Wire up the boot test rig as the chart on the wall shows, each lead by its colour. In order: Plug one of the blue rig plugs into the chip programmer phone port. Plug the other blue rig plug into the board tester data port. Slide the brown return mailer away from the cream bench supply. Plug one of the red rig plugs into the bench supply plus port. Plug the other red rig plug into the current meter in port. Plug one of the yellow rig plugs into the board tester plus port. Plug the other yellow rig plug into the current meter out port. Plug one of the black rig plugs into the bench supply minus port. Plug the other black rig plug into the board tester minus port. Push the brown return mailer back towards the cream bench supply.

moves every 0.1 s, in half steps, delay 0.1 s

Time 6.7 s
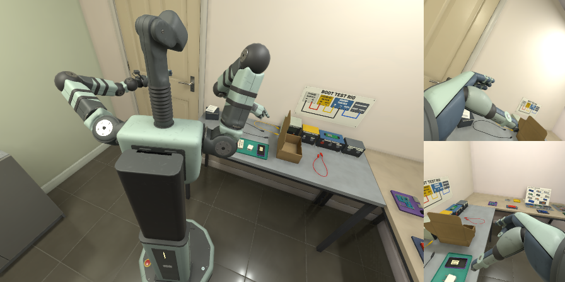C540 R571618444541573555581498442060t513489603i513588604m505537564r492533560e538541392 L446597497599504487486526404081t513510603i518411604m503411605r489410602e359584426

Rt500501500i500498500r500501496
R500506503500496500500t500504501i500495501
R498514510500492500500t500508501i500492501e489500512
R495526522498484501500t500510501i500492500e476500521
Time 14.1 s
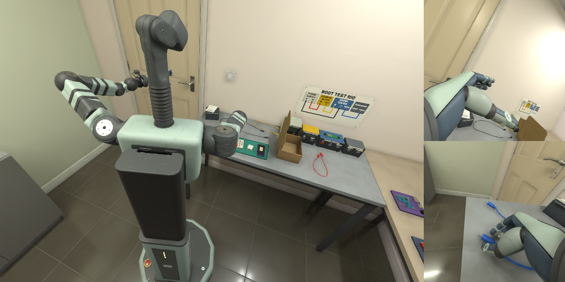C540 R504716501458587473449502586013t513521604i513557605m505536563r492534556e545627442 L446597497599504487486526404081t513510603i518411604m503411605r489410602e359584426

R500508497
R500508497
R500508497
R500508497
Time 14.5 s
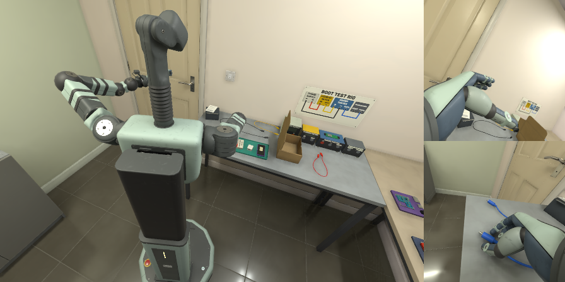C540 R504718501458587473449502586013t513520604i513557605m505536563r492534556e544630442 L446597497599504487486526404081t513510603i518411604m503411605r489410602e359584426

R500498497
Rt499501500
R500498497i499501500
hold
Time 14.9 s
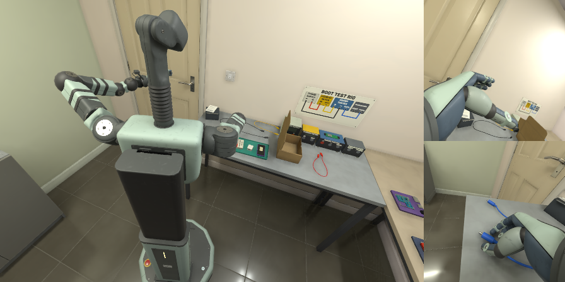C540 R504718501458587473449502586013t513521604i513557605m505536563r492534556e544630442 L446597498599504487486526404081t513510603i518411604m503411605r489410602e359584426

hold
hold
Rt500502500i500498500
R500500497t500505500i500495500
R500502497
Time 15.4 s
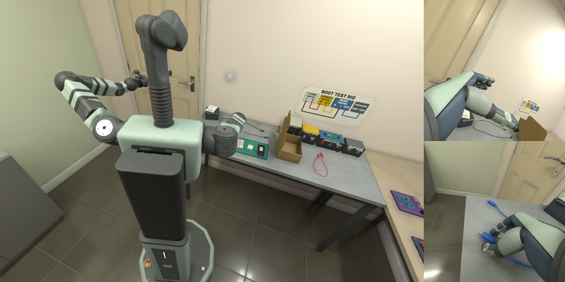C540 R504718501458587473449502586012t513522604i513557605m505536563r492534556e544630442 L446597497599504487486526404081t513510603i518411604m503411605r489410602e359584426

Rt500504500i500495500
Rt500504500i500494500
Rt500504500i501494500
R500504494t500504500i501493500
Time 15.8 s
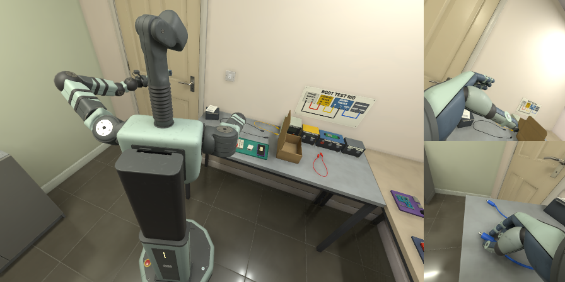C540 R504718501458587473449502586004t513527604i513552606m505536563r492534556e544630442 L446597497599504487486526404081t513510603i518411604m503411605r489410602e359584426

Ri501493499
Rt500504499i500494498m500500499
Rt500508497i501490496m500500498r500500498
R500502494t501512496i502487495m500500497
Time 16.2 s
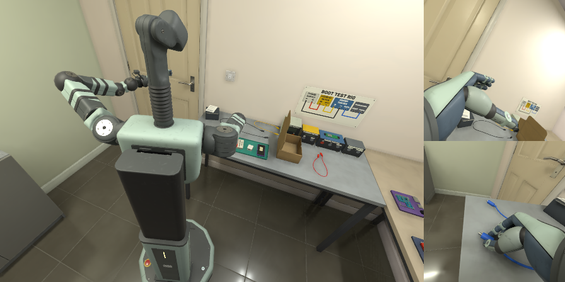C540 R504718501458587473449502586002t513528605i513550606m505536562r492534556e544630442 L446597497599504487486526404081t513510603i518411604m503411605r489410602e359584426

R500502494t501512496r500500497
Rt501513496m500500497
Rt501512496r500500498
hold
Rm500500497r500500498
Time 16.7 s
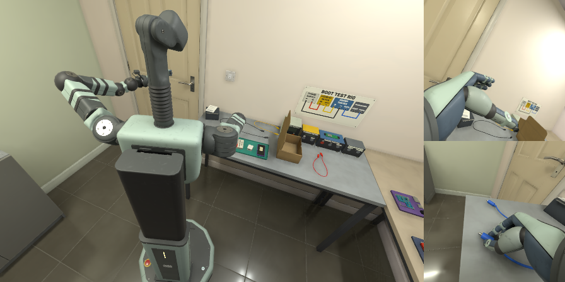C540 R504718501458587473449502586001t513529604i513549606m505537558r492534552e544630442 L446597497599504487486526404081t513510603i518411604m503411605r489410602e359584426

hold
R500496497
R502492496m500500498r500500498
R499484496t501511497i502489497m500500498
R497468497500502500500t500507498i501493498r500501498
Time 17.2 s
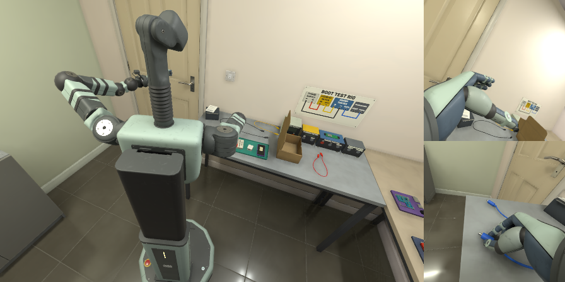C540 R504717501458587473449502586001t513529604i513549606m505537555r492534550e544628442 L446597497599504487486526404081t513510603i518411604m503411605r489410602e359584426

R496448501498504501500t501506498i501494498
R490428506493514501500m500500501
R480416514487524503500r500500501
R470402523481534503500
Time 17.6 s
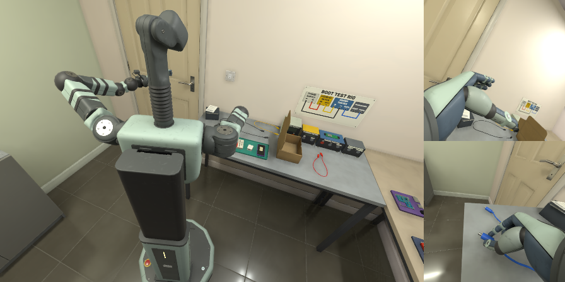C540 R502706502455585473455505589002t513528604i513549606m505537555r492535548e546614443 L446597497599504487486526404081t513510603i518411604m503411605r489410602e359584426

R462398527478542505500
R457392529475548508500
R458396528475550511500
R457394529476552512500
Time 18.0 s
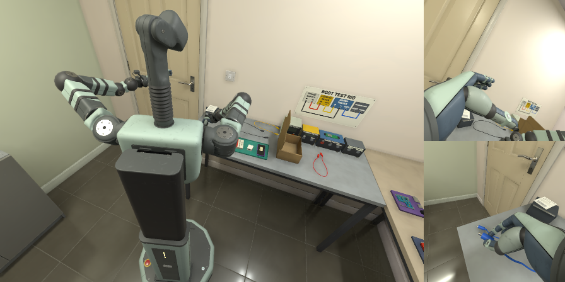C540 R494684508443579475484519597002t513528604i513549606m505537555r492535549e545597443 L446597497599504487486526404081t513510603i518411604m503411605r489410602e359584426

R457394529478552514500m500500501
R457392529479552515500
R457396526480552517500
R455394528482554518500
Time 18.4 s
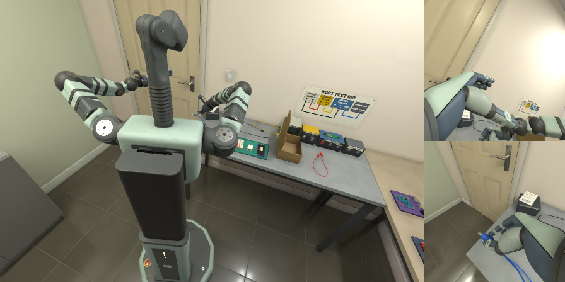C540 R484662515429569488517534593002t513528604i513549606m505537556r492535549e541584440 L446597497599504487486526404081t513510603i518411604m503411605r489410602e359584426

R455394528483556520500
R457394526486556520500
R459394522490552522500t501508498i501492498m500500499
R463390518497546524500t501509497i501491497m500501498r500501499
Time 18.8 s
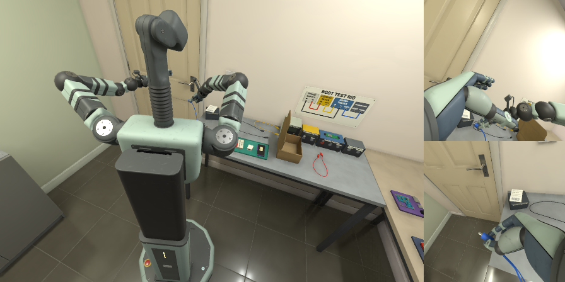C540 R475640523420558511545548575002t513528604i513549606m505537556r492535549e533575438 L446597497599504487486526404081t513510603i518411604m503411605r489410602e359584426

R473384515504538523500t501508498i501492498
R485380505515526521500t500502500i500497499
R497380497524516519500t500501500i501498499
R505392493524508516500t499496501i499502501m500499508r500498507
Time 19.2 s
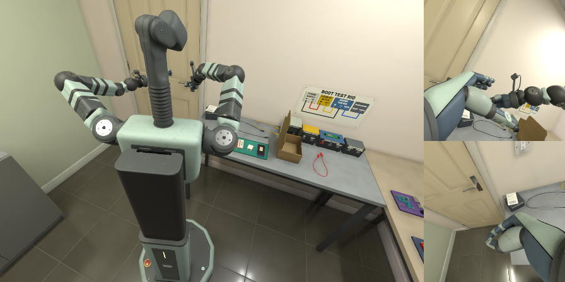C540 R469616526417543534554551566000t513533603i514544604m505538554r492536548e532567433 L445597497599504487486526404081t513510603i518411604m503411605r489410602e359584426

R505436493515502508500t499500501i500499501
Rt500502501
hold
R502500499t500504500
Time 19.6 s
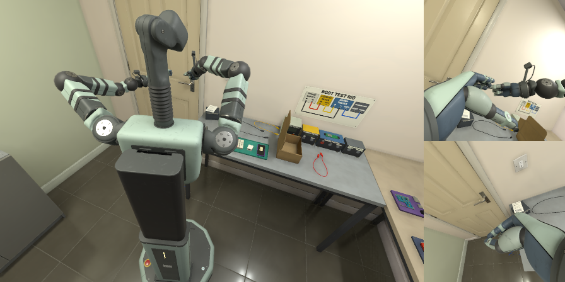C540 R470604526416536540553548570000t513533604i514544606m505537562r492534555e534564431 L446596497599504487486526404081t513510603i518411604m503411605r489410602e359584426

Rt500503499i500496499
Rt501507497i502491497m500500499r500500499
Rt501508497m500500497r500500497
Rt501504499i501495498
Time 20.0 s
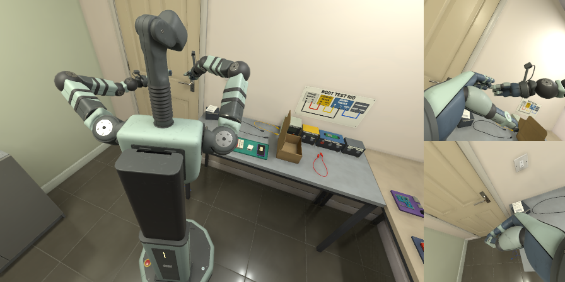C540 R470604526416536540553548570000t513534604i514542605m505537562r492534555e534564431 L446597497599504487486526404081t513510603i518411604m503411605r489410602e359584426

Rt500504499m500500497
Rt500504499m500500497r500500498
Rm500500498r500501498
hold
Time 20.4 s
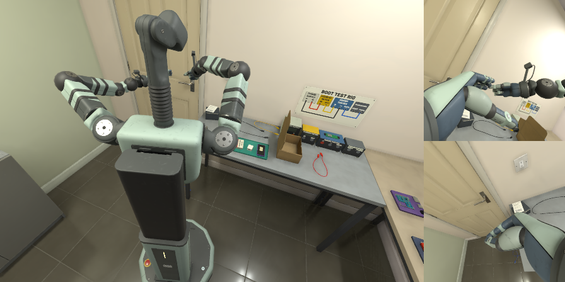C540 R470604526416536540553548570000t512534604i514542605m505537558r492534552e534564431 L446597497599504487486526404081t513510603i518411604m503411605r489410602e359584426

R502498496i501496499
Rt501503499
B502502500
B505506500
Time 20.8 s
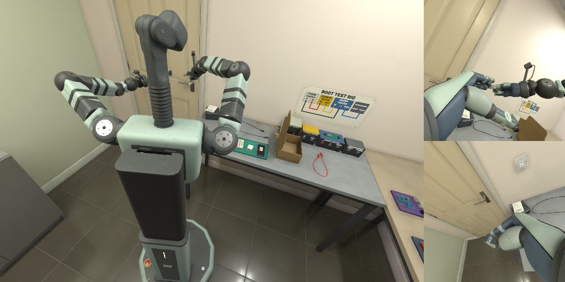C540 R470604526415536540553548570000t513533604i515542605m505537557r492535551e534564431 L446596497599504487486526404081t513510603i518411604m503411605r489410602e359584426

Rt500504498 B508511500
B511516501
B515521501
Rt500503499 B519525501
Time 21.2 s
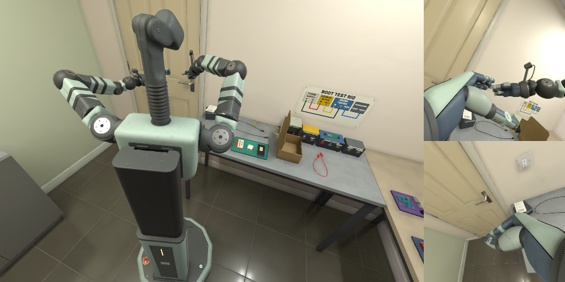C540 R464604531415536539553548570000t512533604i515542605m505537557r492535551e528564436 L440596502599504487486526404081t513510603i518411604m503411605r489410602e353584431

B522529501
B524533502
B527537502
Ri500497499 B529540501
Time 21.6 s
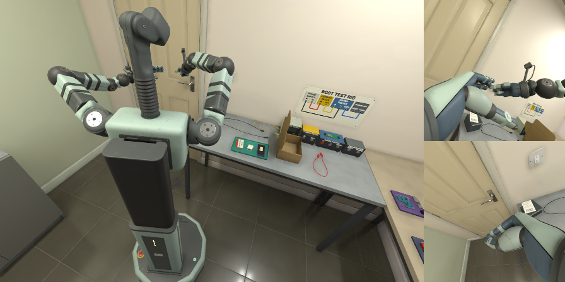C540 R450604542415536539553548570000t512533604i515542605m505537557r492535551e515564447 L427597513599504487487526404081t513510603i518411604m503411605r489410602e340584441

B533544501
B535548502
B537550503
B538552502
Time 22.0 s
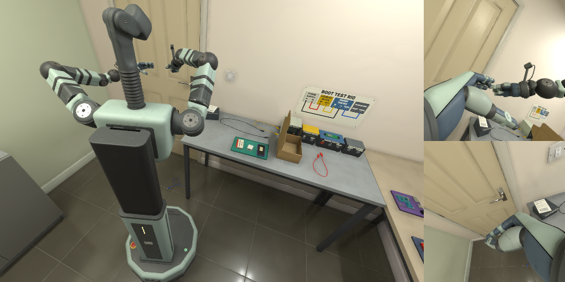C540 R431604558415536539552548570000t512533604i515542605m505537557r492535551e496564463 L407597529599504488487526404081t513510603i518411604m503411605r489410602e321584456

B540555502
B542557502
B543558503
B544560503
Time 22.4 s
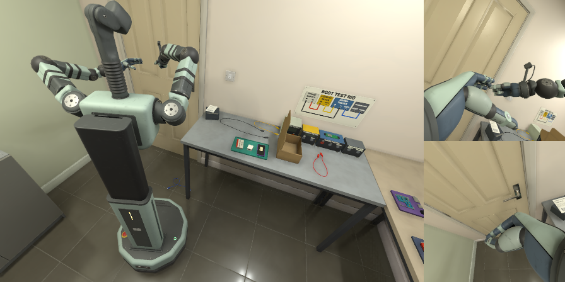C540 R407604576415536538552548571000t512533604i515542605m505537557r492535551e473564483 L384596547599504489488526404081t513510603i518411604m503411605r489410602e298584475

B545561502
B546562502
B546562503
B546562503
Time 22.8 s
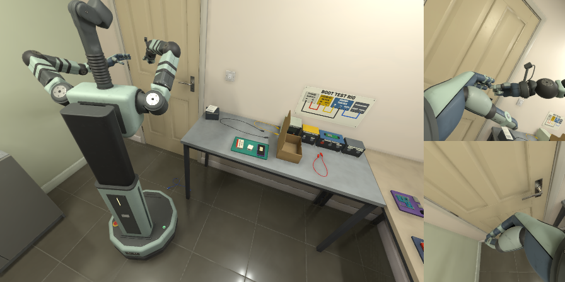C540 R381604597415536537551548571000t512533604i515542605m505537557r492535551e448564503 L358597568599504489489526404081t513510603i518411604m503411605r489410602e273584494

B546562502
B545561502
Ri500498499 B544561503
B543559503
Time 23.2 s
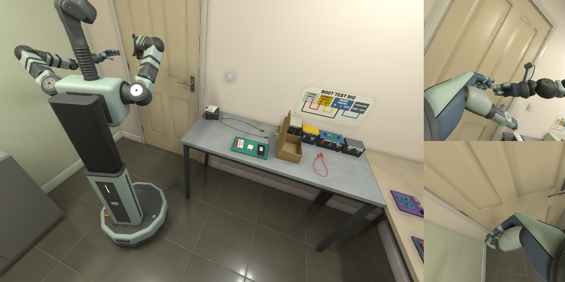C540 R355604617414536537551548571000t512533604i515542605m505537557r492535551e423564524 L332597588599504490489526404081t513510603i518411604m503411605r489410602e248584514

Ri501498499 B542557502
B540555502
Ri501500500m500500501r500500501 B538551502
Rt500503499 B536549502
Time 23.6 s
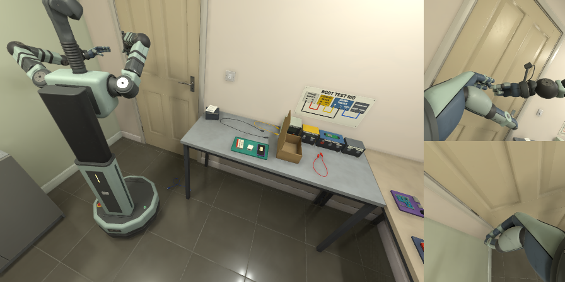C540 R331604635414536536550548572000t512532604i516541605m505537557r492535551e400564542 L308597606600504491490526404081t513510603i518411604m503411605r489410602e225584531

B534546502
B532543502
B530540502
Rt500504498 B527536501
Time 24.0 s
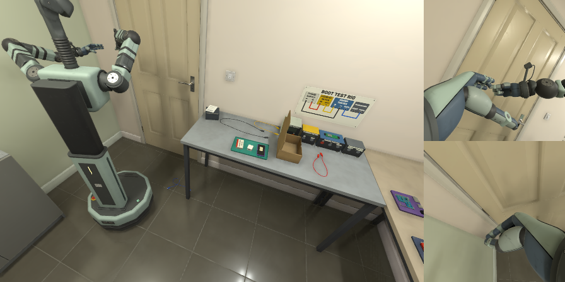C540 R313604650414536536550548572000t512532604i516541605m505537558r492535551e382564557 L290597620600504491491526404081t513510603i518411604m503411605r489410602e207584544

B523532501
B520528501
B517523501
Ri500500499 B515519501
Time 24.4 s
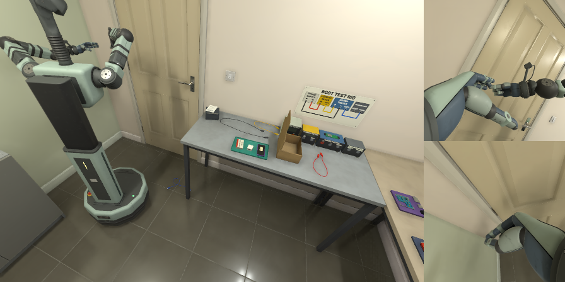C540 R300604659414536536550548572000t512532604i516541605m505537558r492535551e370564566 L278597629600504492491526404081t513510603i518411604m503411605r489410602e195584553

Rm500500499 L505498496 B511515501
Rr500500499 B507510500
B504505500
hold
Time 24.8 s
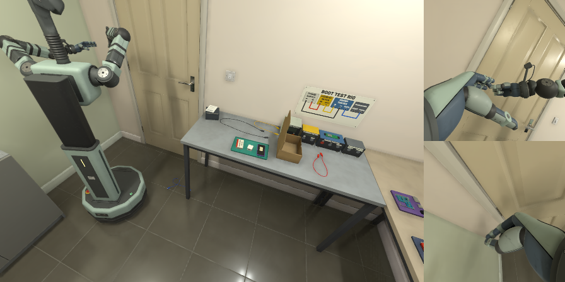C540 R295604663414536535550548572000t512532604i516540605m505537557r492535551e365564570 L273597633600504492491526404081t513510603i518411604m503411605r489410602e190584557

hold
hold
hold
hold
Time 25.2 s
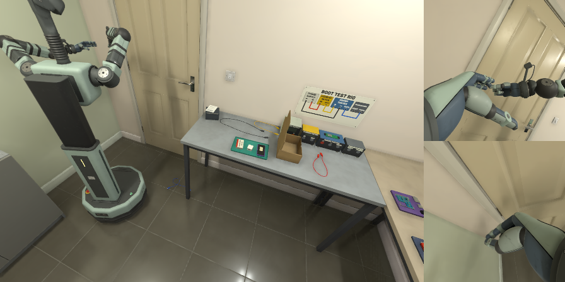C540 R296604662414536535550548572000t512532604i516540605m505537557r492535551e365564570 L274596632600504492491526404081t513510603i518411604m503411605r489410602e191584557

hold
R503502497 L503502497
R505506496i500501500e497512503 L505506496e504510505
R505514496e497520503 L506514495e503518503
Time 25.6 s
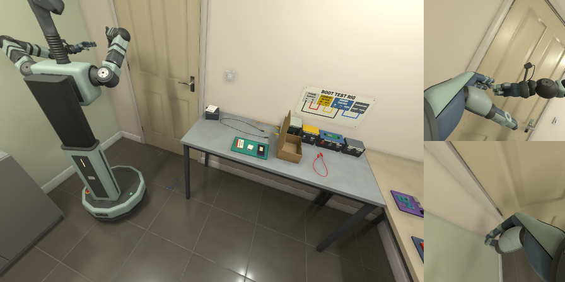C540 R296605662414536535550548572000t512532604i516540605m505537557r492535551e365565570 L274597633600504492491526404081t513510603i518411604m503411605r489410602e191584557

R503522497e497528503 L502520496e503526503
R500528497e497534503 L500528497e503530503
R500534497e497540503 L500534497e503538503
R503540497e498544504 L503540497e502542506
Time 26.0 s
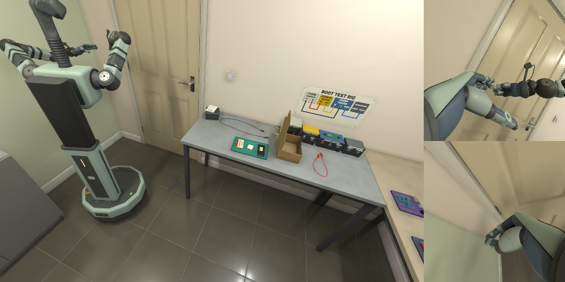C540 R296611662414536535550548572000t512532604i516540605m505537557r492535551e365571570 L274604633600504492491526404081t513510603i518411604m503411605r489410602e190591557

R505544496t500503499e500546506 L503544497e502546506
R505552496e500550506 L503552497e504548507
R503550497e498550504 L503550497e502548506
R502546499e498548504 L503546497e502546506
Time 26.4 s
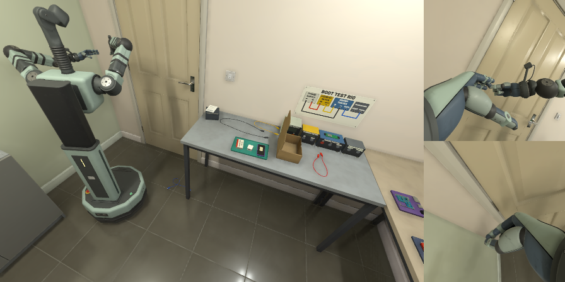C540 R296622662414536535550548572000t512532604i516540605m505537557r492535551e365581571 L274614633600504492491526404081t513510603i518411604m503411605r489410602e191600558

R500536497i500501500e497544503 L502536496e503540503
R502540496e497546503 L502540496e503542503
R503540497e497546503 L502540496e504544505
R503542497e497546503 L503542497e502544506
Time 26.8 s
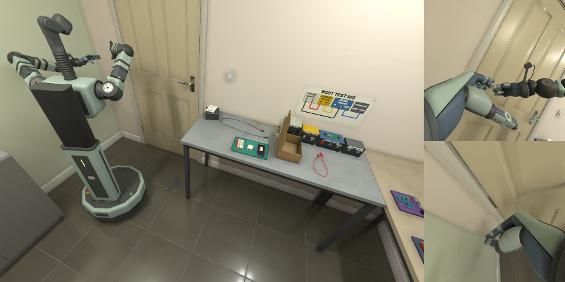C540 R296630662414536535550548572000t512532604i516540605m505537557r492535551e365589571 L274623632600504492491526404081t513510603i518411604m503411605r489410602e191609557

R503540497e497546503 L503540497e503544503
R503542497i500501500e497548503 L503540497e503546503
R503544497e497548503 L500542497e503546503
R502544496e498548504 L500544497e502546506
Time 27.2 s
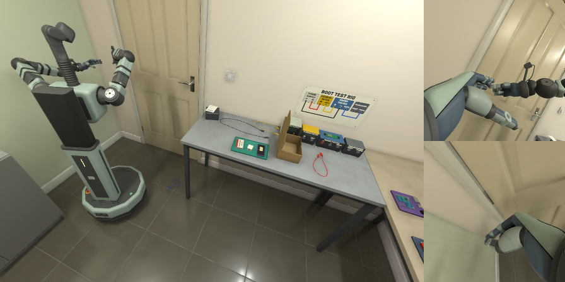C540 R296640662414536535550548572000t512532604i516540605m505537557r492535551e365599571 L274632632600504492491526404081t513510603i518411604m503411605r489410602e191618557

R502542496e498546504 L503542497e502544506
R503540497e498546504 L503540497e502544506
R503540497i500501500e497544503 L503540497e503542503
R503540497e497546503 L503540497e503544503
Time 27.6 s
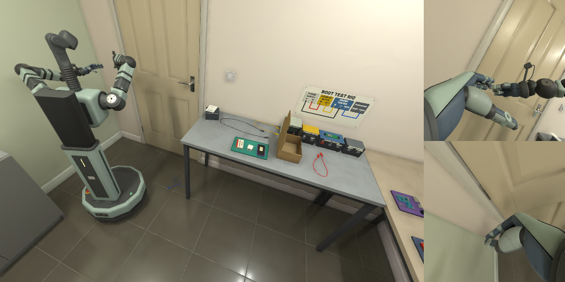C540 R296649662414536535550548572000t512532604i516540605m505537557r492535551e365608571 L274641633600504492491526404081t513510603i518411604m503411605r489410602e191627558

R500542497e497548503 L503542497e503546503
R502542499e497548503 L500542497e503546503
R502540499e497546503 L500540497e503544503
R503542497i500501500e498546504 L502542499e501544504
